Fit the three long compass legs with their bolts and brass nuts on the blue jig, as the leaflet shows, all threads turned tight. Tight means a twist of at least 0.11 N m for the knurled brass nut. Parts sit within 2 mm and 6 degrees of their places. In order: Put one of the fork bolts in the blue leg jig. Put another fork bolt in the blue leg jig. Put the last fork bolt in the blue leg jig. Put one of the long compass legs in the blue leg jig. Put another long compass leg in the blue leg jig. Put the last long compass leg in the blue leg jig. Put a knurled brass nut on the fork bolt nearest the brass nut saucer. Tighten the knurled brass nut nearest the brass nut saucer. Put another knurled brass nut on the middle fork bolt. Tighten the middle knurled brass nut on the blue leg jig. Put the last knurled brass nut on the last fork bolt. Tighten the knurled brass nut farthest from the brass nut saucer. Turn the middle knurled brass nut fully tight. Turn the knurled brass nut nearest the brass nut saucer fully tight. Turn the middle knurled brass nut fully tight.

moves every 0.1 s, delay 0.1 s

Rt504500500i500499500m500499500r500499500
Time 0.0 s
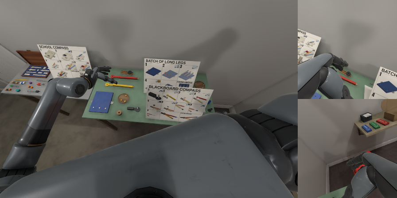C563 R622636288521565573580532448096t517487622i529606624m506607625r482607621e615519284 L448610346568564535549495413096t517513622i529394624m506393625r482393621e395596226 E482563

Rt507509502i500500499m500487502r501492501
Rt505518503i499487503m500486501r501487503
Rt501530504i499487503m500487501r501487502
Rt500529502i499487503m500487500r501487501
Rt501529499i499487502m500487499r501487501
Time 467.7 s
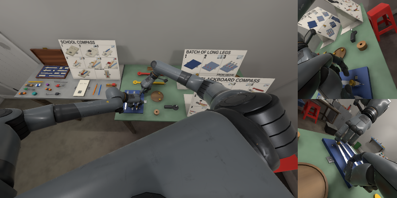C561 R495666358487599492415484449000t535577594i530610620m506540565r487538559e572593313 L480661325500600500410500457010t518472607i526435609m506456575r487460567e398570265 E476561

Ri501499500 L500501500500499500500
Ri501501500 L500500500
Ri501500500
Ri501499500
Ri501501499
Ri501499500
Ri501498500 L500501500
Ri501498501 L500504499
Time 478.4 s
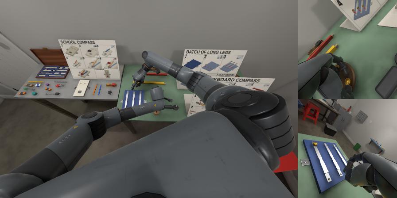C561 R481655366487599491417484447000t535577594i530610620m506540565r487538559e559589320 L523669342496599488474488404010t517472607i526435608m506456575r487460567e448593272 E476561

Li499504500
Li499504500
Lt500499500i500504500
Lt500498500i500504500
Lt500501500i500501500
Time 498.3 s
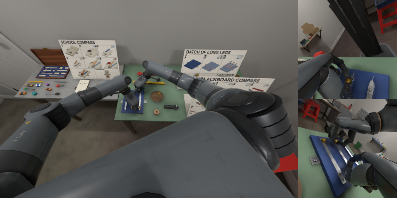C561 R483666359488599493416485448000t535577594i530610620m506540565r487538559e561594316 L474665323501600500434500575002t517468607i525443609m506455563r487458557e418579275 E476561

L501501499500534501500
L500501499500534501500
L500501499500533500500
Ri500498501 L500501499500533500500e520495508
L499501499500534501500
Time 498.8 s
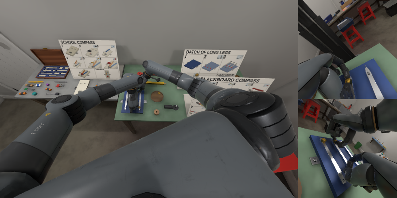C561 R483666359487599493416485448000t535577594i530610620m506540565r487538559e561594316 L474665323501600500490500599002t517468607i525443609m506455563r487458557e432577282 E476561

L499501499501534501500
L499501499501533500500
L499501499500529500500
Ri500497502 L500501500500523500500
L500501500500513500500
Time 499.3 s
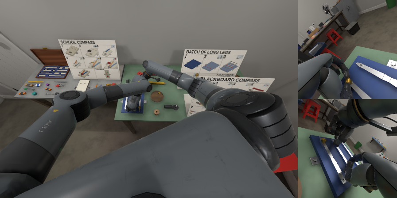C561 R483666359488599493416485448000t535577594i530610621m506540565r487538559e562594316 L473665322500600500547500588002t517468607i525443609m506455563r487458557e438575285 E476561

L500501500500505500500
Ri500497501
Ri500496501
Lt501495498r500499499
Ri500498501 Lt500498499i500503498
Ri500499500 Lt500501500i500499500r500501500
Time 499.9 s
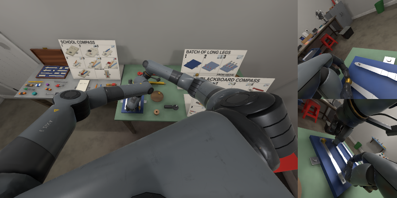C561 R483666359487599492416485448000t535577594i529609621m506540565r487538559e562594316 L473665322500600500554500584003t517468607i525443609m506455563r486457557e438574285 E476561

Lt500501500r500501501
Ri500499500 Lt500502500i500498500
Lt500502500i500498500
Ri500498501 Lt500504501i500496500
Lt500502500
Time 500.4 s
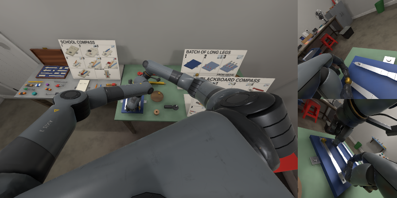C561 R483666359487599492416485448000t535577594i530611620m506540565r487538559e562594316 L473665322500600500554500584007t517471607i525440609m506455563r487458557e438574285 E476561

Lt501500500i500496500m500501504r500501503
L500499500500491500500t500499500i500498500m500502507r500501505e501498501
L501498501500479500500m500501508r500501505
L501498502500465500500m500500506r500501506
Ri500497500 L501500502500453500500m500499505
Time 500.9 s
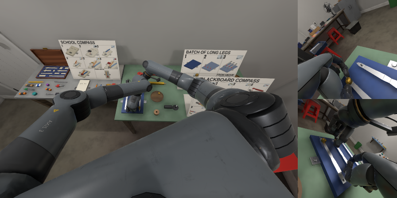C561 R483667359487599493416485448000t535577594i530611621m506540565r487538559e561594316 L474665322500600500535500594009t517472607i526436609m506457571r487459562e438575285 E476561

L500500503500447500500r500500503e477505493
L500500503500446500500m500500502
Ri500496501 L499499503500446499500
Ri500498501 L499499502500445499500e454505478
L499499502501445500500
